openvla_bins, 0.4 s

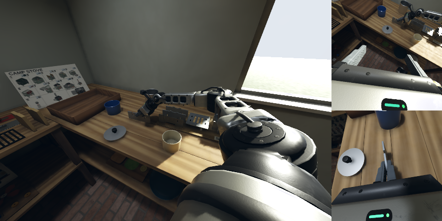R -179 23 705, -71 43 56, 33 -51 80, 5. L -297 79 77, 0 9 100, 100 6 -1, 110. Base. Head -51 33. Camera 1216, 0 -84 -54

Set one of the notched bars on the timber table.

128 134 131 128 128 128 0 128 128 128 128 128 128 255 128 128 128 128 128
